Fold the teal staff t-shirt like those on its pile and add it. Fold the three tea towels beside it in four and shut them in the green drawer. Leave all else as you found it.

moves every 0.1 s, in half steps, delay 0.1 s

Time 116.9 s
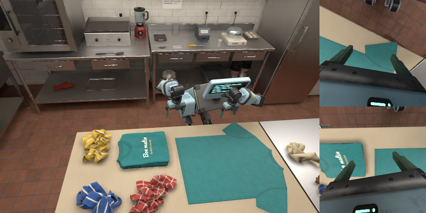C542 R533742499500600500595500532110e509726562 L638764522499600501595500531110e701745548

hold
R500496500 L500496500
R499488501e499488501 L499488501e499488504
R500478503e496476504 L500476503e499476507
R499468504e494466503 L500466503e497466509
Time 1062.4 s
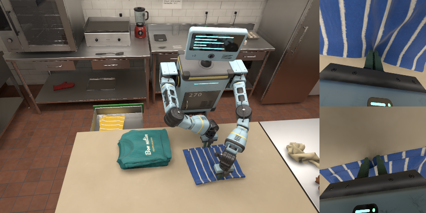C542 R592795470500600500599500516022e525706457 L604796410500600500599500516003e638713473

hold
R499506501
hold
R500506500500500500495
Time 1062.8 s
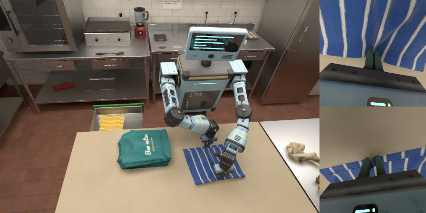C542 R592795470500600500599500516017e525706457 L604796410500600500599500516003e638713473

hold
hold
hold
R499506501500500500494
R499506501500500500494
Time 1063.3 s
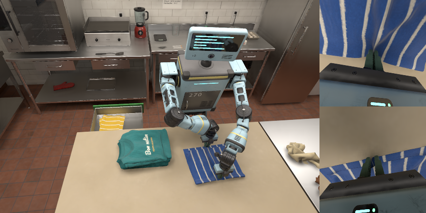C542 R592795470500600500599500516006e526706457 L604796410500600500599500516003e638713473

R500506500500500500495
hold
hold
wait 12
R500504500500500500510
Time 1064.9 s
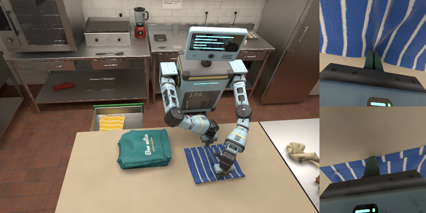C542 R592795470500600499599500516000e526706457 L604796410500600500599500516003e638713473

R500504500500500500508
hold
R499506501501500499497
hold
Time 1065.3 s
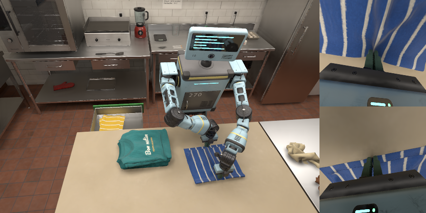C542 R592795470500600499599500516001e526706457 L604796410500600500599500516003e638713473

R499504501501500501508
hold
hold
R500504500500500500504
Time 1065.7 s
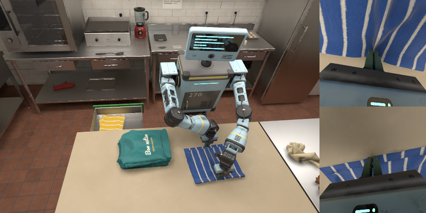C542 R592795470500600500599500515006e525706457 L604796410500600500599500516003e638713473

hold
R500504500500500500506
hold
R500504500500500500505
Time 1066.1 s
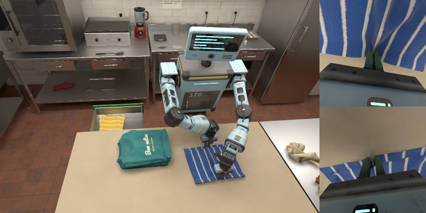C542 R592795470500600500599500515015e525706457 L604796410500600500599500516003e638713473

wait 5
R499506501
hold
R500504500
R500506497
R500506497500498500494
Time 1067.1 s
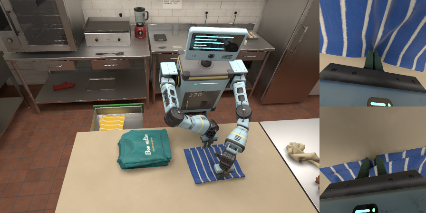C542 R592795470500600500599500515020e525706457 L604796410500600500599500516003e638713473

R500504494
hold
R500504494500500500497
R500504494500500500495
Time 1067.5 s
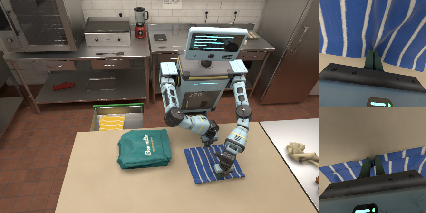C542 R592795469500600500599500516012e525706457 L604796410500600500599500516003e638713473

hold
hold
R500506500
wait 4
R500504500500500500495
hold
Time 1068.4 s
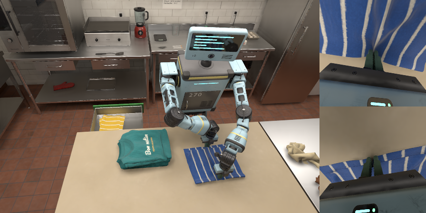C542 R592795469500600499599500516008e525706457 L604796410500600500599500516003e638713473

hold
R500504500
hold
hold
hold
hold
hold
hold
hold
hold
hold
hold
hold
hold
hold
hold
hold
hold
hold
hold
hold
R500502500
hold
R500504500
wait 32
R500498500
R500496500
R500490500501500499500
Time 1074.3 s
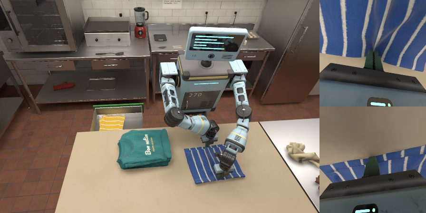C542 R592795469500600499599500516000e525706457 L604796410500600500599500516003e638713473

R500486503
R500486503
R499490501
hold
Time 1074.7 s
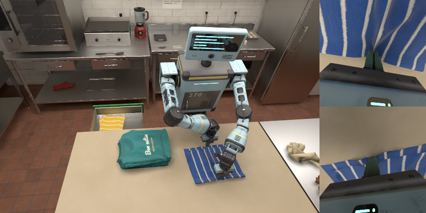C542 R592792469500600500599500516000e524705457 L604796410500600500599500516003e638713473

hold
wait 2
R500496500
R500490500
R500484500501500501500
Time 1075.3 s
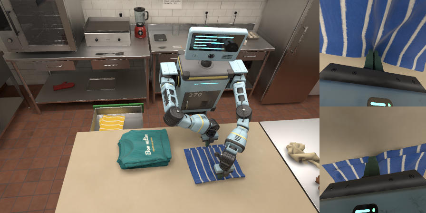C542 R592791469500600500599500516000e524704457 L604796410500600500599500516003e638713473

R500482500
R501480499
R501480499
R500484500
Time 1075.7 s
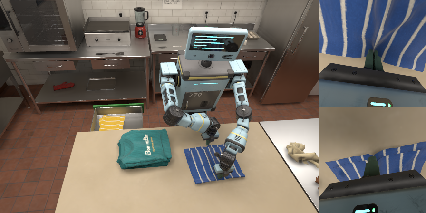C542 R592787469500600501599500516000e524702456 L604796410500600500599500516003e638713473

R500490500
R500494500
hold
hold
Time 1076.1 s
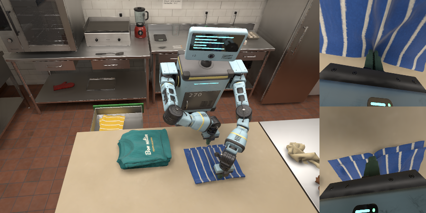C542 R592785469500600501599500516000e523701456 L604796410500600500599500516003e638713473

hold
R500500497500498500513
R501500493500498500540
R503500489499500499537
R503502489499500499526
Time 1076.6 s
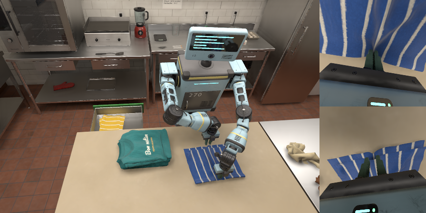C542 R592785468500600501599500517027e523700456 L604796410500600500599500516003e638713473

R503504489
R503504489
R503504491
R501504493
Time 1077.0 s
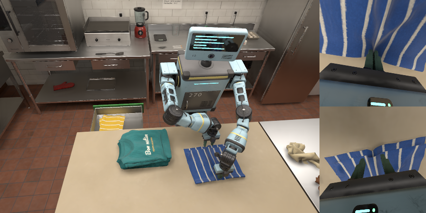C542 R593786466500600500599500517045e523701456 L604796410500600500599500516003e638713473

hold
hold
hold
R500510500499500501500
R500522500e510506501
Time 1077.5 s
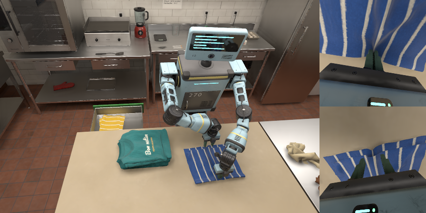C542 R593786465500600500599500517045e523701456 L604796410500600500599500516003e638713473

R501526501
R500522500
R500514500
hold
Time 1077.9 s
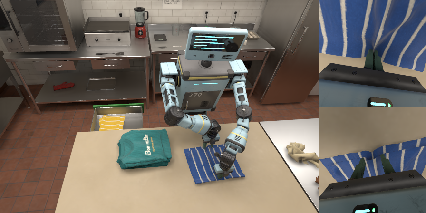C542 R593791465500600499599500517045e525703457 L604796410500600500599500516003e638713473

hold
hold
R500502500
R500508500500502500500
R500510500
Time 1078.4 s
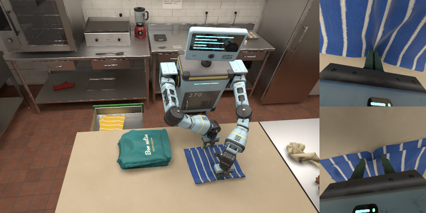C542 R593792465500600499599500516045e525704457 L604796410500600500599500516003e638713473

R500510500
R500512500
R500512500
R500512500503500500500
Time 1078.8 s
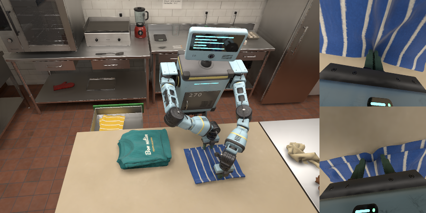C542 R593795465500600499599500516045e525706457 L604796410500600500599500516003e638713473

R501512499
R500500500500500500500 L500500500
hold
hold
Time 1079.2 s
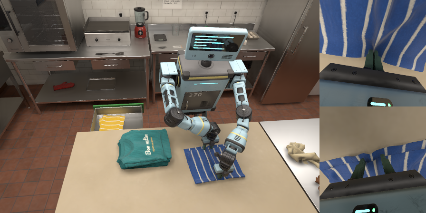C542 R593795465500600500599500516045e525707457 L604796410500600500599500516003e638713473

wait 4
R499502499
R500504497
R501506499
R500506500
hold
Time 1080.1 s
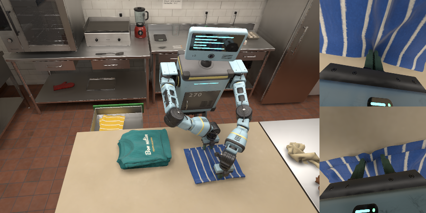C542 R593795465500600500599500516045e525707457 L604796410500600500599500516003e639712473

hold
hold
R500506500500500500493
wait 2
R500504500500500500504
hold
R500506500500500500509
R500506500500500500495
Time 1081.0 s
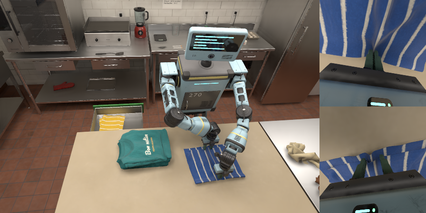C542 R593795465500600500599500516040e525707457 L604796410500600500599500516003e639712473

hold
R500506500500500500495
hold
R499506501501500499496
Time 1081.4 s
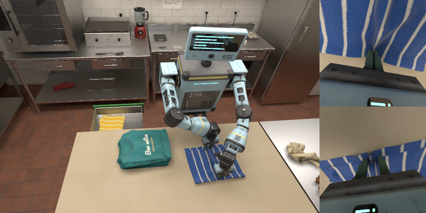C542 R593795465500600500599500516030e525707457 L604796410500600500599500516003e639712473

hold
R500506500500500500495
hold
R500506500500500500495
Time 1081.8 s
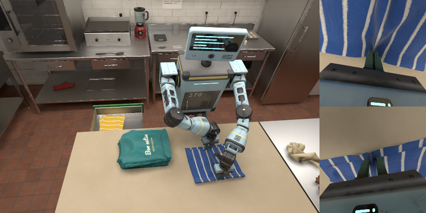C542 R593795465500600500599500516022e525707457 L604796410500600500599500516003e639712473

hold
R499506501500500500494
hold
R500506500500500500492
